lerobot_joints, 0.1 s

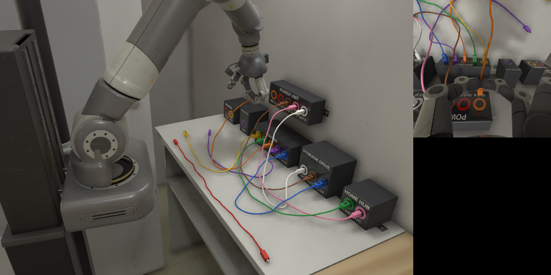R joints -1 32 45 94 -49 63 -61, 575 341 211, 18 8 -98, -19 98 5, 0, tips 0 -14 158, 30 125 156, 0 8 160, -30 126 156. Torso joints 704. Camera 123 -699 648, 22 85 -47, 97 -25 0
{"j1.pos": -1.1, "j2.pos": 32.1, "j3.pos": 45.2, "j4.pos": 94.5, "j5.pos": -48.8, "j6.pos": 63.1, "j7.pos": -61.3, "grip.pos": 0, "thumb_x.pos": 0.0, "thumb_y.pos": -14.4, "thumb_z.pos": 157.6, "index_x.pos": 30.3, "index_y.pos": 125.5, "index_z.pos": 156.3, "middle_x.pos": 0.0, "middle_y.pos": 7.9, "middle_z.pos": 160.1, "ring_x.pos": -30.3, "ring_y.pos": 125.6, "ring_z.pos": 156.0, "t1.pos": 703.8}

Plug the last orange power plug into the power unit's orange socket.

{"j1.pos": -1.3, "j2.pos": 32.3, "j3.pos": 45.0, "j4.pos": 94.1, "j5.pos": -49.1, "j6.pos": 62.8, "j7.pos": -61.2, "grip.pos": 0, "thumb_x.pos": 0.0, "thumb_y.pos": -11.3, "thumb_z.pos": 156.2, "index_x.pos": 30.3, "index_y.pos": 127.0, "index_z.pos": 154.7, "middle_x.pos": 0.0, "middle_y.pos": 2.4, "middle_z.pos": 157.2, "ring_x.pos": -30.3, "ring_y.pos": 125.9, "ring_z.pos": 155.7, "t1.pos": 703.8}
